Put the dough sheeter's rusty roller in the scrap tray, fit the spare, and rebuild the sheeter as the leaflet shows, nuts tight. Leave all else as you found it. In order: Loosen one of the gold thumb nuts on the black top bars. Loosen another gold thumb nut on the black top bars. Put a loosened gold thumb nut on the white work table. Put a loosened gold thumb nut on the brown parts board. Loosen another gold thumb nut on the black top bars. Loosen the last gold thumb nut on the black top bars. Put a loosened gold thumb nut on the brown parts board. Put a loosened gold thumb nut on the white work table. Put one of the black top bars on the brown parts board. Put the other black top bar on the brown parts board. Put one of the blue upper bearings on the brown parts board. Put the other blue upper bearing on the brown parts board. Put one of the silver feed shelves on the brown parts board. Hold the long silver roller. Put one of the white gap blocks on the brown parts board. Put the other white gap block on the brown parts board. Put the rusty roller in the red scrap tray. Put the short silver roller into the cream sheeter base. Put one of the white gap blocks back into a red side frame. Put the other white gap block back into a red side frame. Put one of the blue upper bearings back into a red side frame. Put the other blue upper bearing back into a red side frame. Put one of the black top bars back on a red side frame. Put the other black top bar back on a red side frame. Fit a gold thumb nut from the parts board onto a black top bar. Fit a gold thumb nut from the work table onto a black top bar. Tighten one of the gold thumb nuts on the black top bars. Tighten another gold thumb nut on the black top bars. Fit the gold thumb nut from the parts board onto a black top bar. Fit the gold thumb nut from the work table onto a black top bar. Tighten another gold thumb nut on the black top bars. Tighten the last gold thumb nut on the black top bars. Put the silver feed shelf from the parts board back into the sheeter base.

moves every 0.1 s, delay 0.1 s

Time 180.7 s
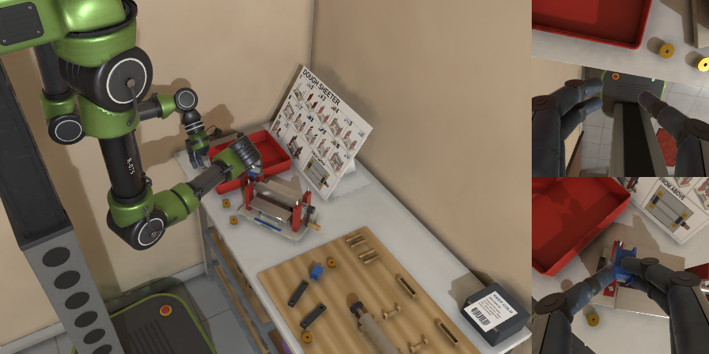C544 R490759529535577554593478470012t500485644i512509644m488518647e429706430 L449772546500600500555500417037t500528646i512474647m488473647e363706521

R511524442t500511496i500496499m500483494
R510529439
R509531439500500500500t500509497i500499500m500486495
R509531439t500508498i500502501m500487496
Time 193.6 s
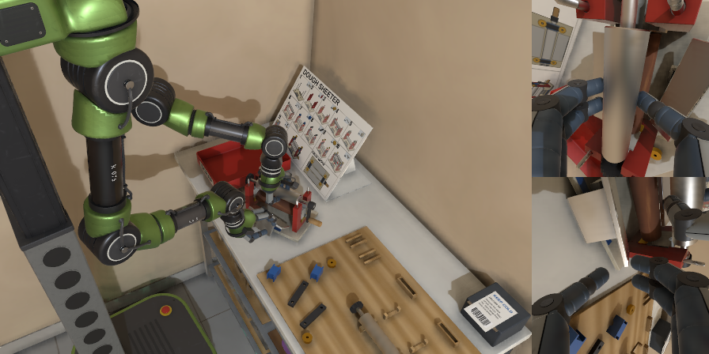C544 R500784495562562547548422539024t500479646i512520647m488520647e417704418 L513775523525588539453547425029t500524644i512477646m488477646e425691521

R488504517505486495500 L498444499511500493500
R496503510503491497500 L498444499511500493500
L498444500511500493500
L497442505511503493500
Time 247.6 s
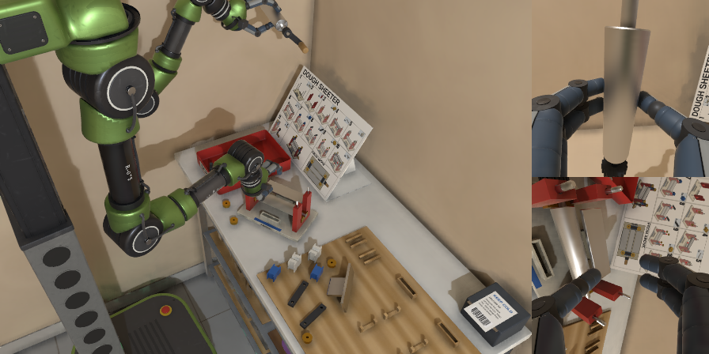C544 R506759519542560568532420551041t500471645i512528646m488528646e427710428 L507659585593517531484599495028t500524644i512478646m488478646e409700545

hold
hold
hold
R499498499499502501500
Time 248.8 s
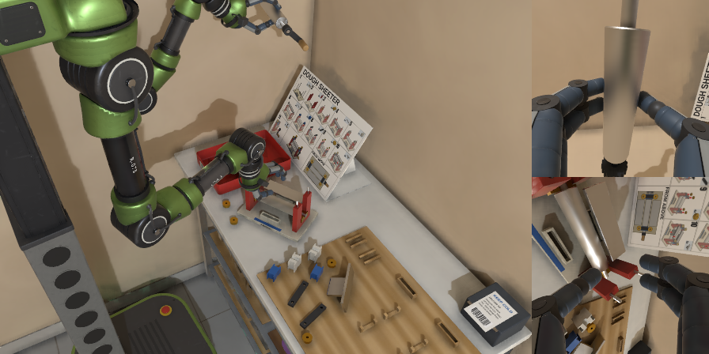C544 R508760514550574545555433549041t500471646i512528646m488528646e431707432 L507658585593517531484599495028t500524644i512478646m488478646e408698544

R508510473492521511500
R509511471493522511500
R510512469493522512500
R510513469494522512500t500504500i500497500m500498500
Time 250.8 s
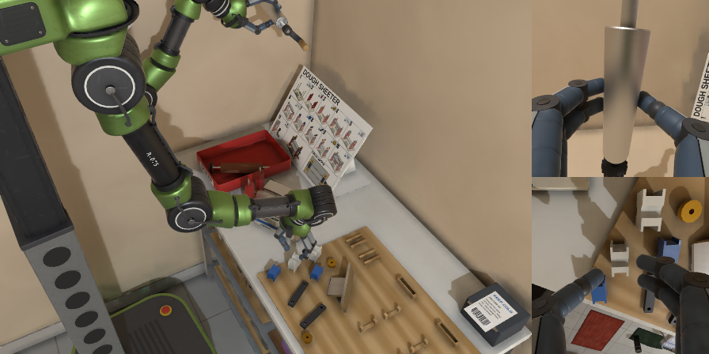C544 R522785472503600498588497453034t500474645i512525646m488525647e456703441 L507658585593517531484599495028t500524644i512478646m488478646e408698544

R499505499501505502500m500501500
hold
hold
hold
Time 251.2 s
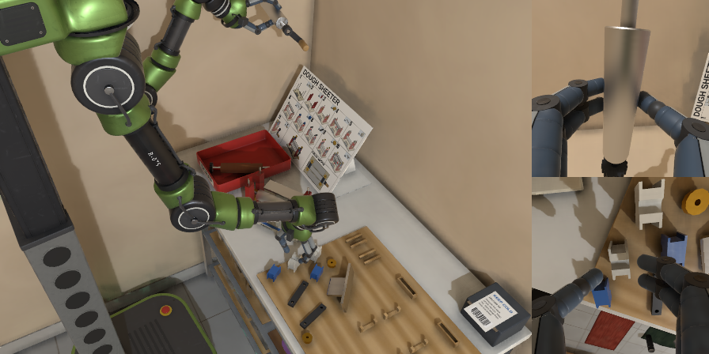C544 R522787471500600500585500448037t500473645i512526647m488526647e458703441 L507658585593517531484599495028t500524644i512478646m488478646e408698544

R499506500
R499514500500498500500
R499519500
R499519500500498500500
R500513500
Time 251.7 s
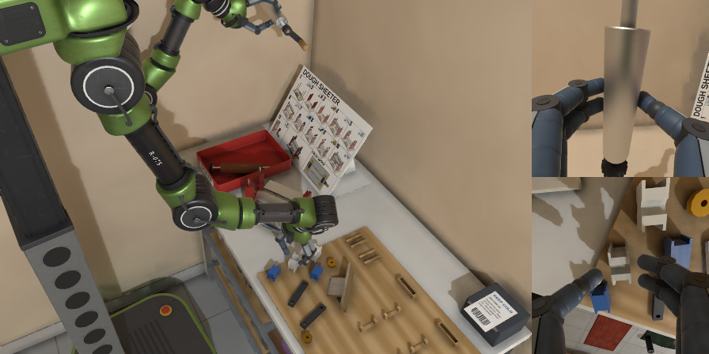C544 R522791471500600500586500449037t500473645i512526647m488526647e460702441 L507658585593517531484599495028t500524644i512478646m488478646e408698544

hold
R499502500
hold
hold
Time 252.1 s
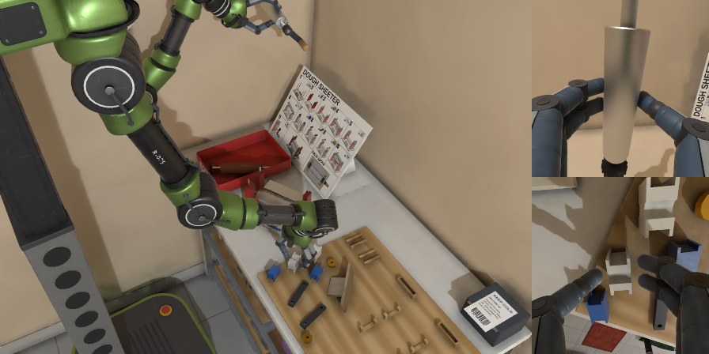C544 R523794472500600500586500450037t500473645i512526647m488526647e462702442 L507658585593517531484599495028t500524644i512478646m488478646e408698544

Rt500503500i500496500m500496500
Rt500511500i500488500m500488500
hold
Rt500501500i500499500m500499500
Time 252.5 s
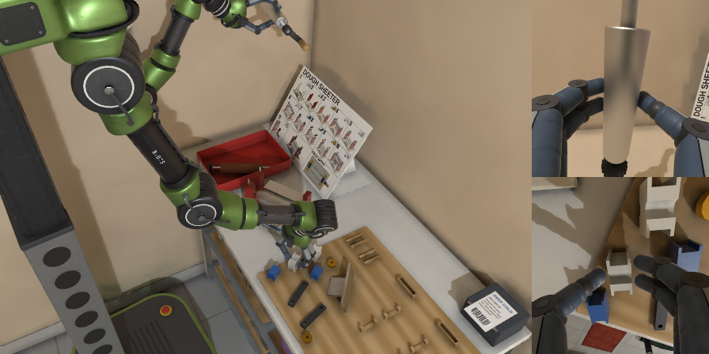C544 R522794472500600500586500450024t500478645i512520647m488520647e462702442 L507658585593517531484599495028t500524644i512478646m488478646e408698544

Rt500504498i500496498m500496498
Rt500510496i500492497m500492497
R499498499t500515495i500488496m500488496
R499493499
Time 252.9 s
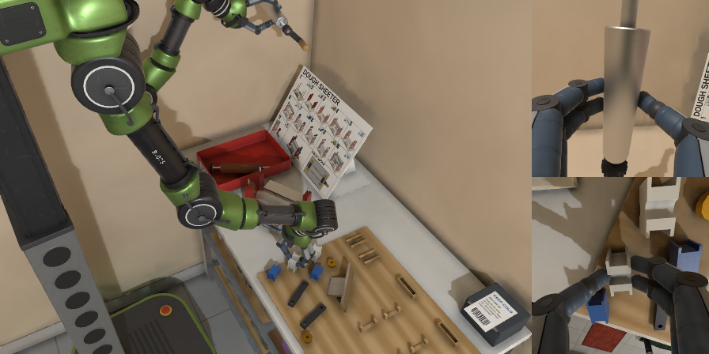C544 R522794472500600500586500450019t500481644i512517646m488517646e462702442 L507658585593517531484599495028t500524644i512478646m488478646e408698544

R498486501
R495476508501499501500
R490467517502499502500
R485463531502499503500
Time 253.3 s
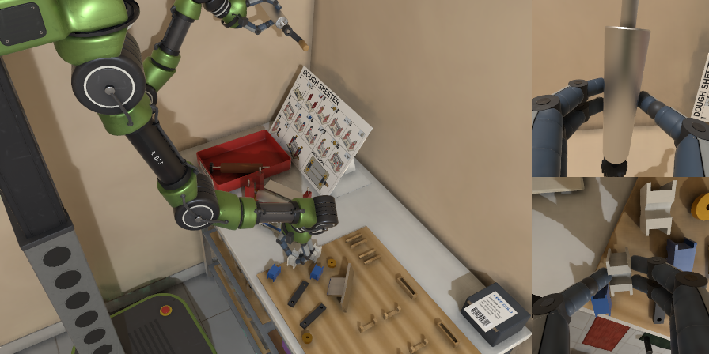C544 R522790473499600500587501450018t500482644i512517646m488517646e460702442 L507658585593517531484599495028t500524644i512478646m488478646e408698544

R479464543502500503500
R476467552502500503500
R475469556502501503500
R475470557502501503500
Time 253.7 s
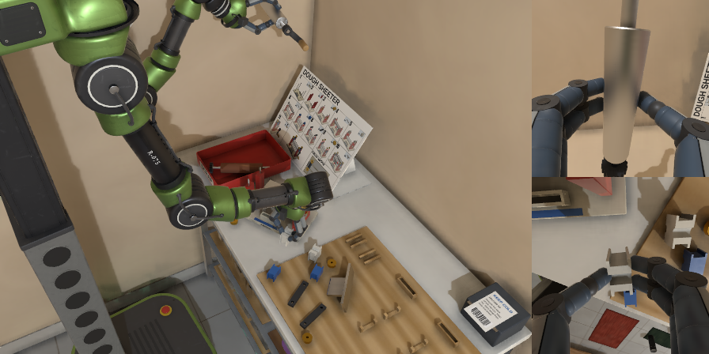C544 R516778486496600502587504450018t500482644i512517646m488517646e456703443 L507658585593517531484599495028t500524644i512478646m488478646e408698544

R475471557502502503500
R475471558
R475471558502502502500
R474470558
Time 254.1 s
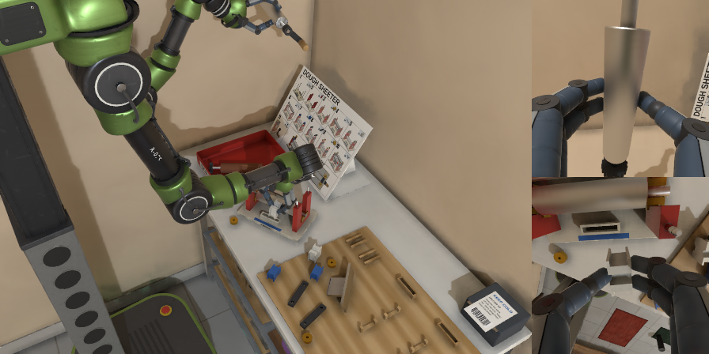C544 R508769505494600503586507449018t500482644i512517646m488517646e454703447 L507658585593517531484599495028t500524644i512478646m488478646e408698544

R474470557501502501500
R473470556501502500500
R472473554500502498500
R472483548499501496500
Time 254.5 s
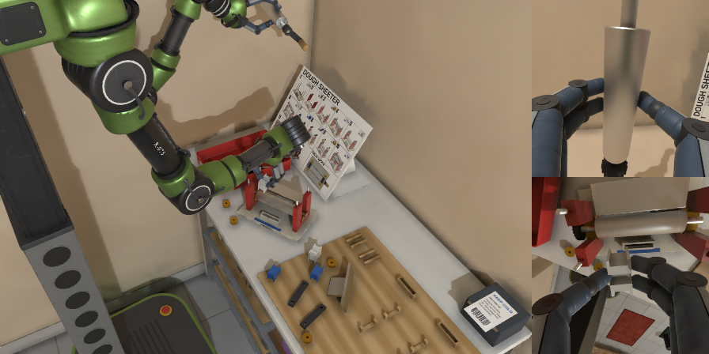C544 R500760524493600504585508447018t500482644i512517646m488517646e454702453 L507658585593517531484599495028t500524644i512478646m488478646e408698544

R473496539497500495500
R480512525497500494500
R488522512497499494500
R495520503
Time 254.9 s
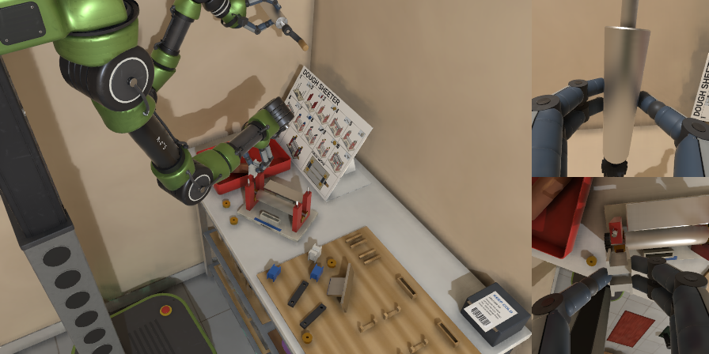C544 R492760536499600500585501447018t500482644i512517646m488517646e453701459 L506658585593517531484599495028t500524644i512478646m488478646e408698544

hold
R500504499500500499500
hold
R499500499
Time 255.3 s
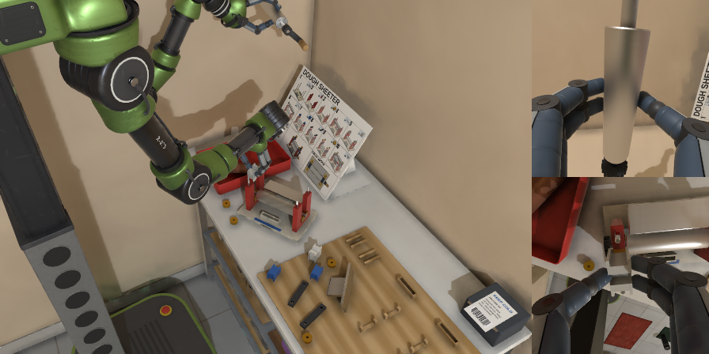C544 R492764536502600499585498447018t500482644i512517646m488517646e453701459 L507658585593517531484599495028t500524644i512478646m488478646e408698544

hold
hold
hold
R499499498
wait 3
R499502499
R500505500
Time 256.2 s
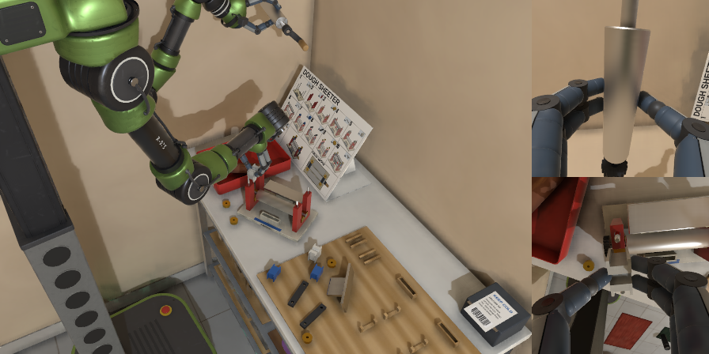C544 R492764536502600499585498447018t500482644i512517646m488517646e452701459 L507658585593517531484599495028t500524644i512478646m488478646e408698544

R500508500499501499500
R500509499
hold
R499503499500500500500
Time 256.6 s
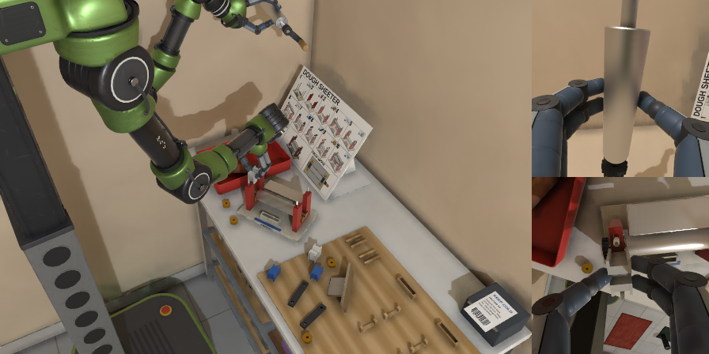C544 R492767536503600498585497447018t500482644i512517646m488517646e453701460 L507658585593517531484599495028t500524644i512478646m488478646e408698544

hold
hold
hold
R499509499
R499520499
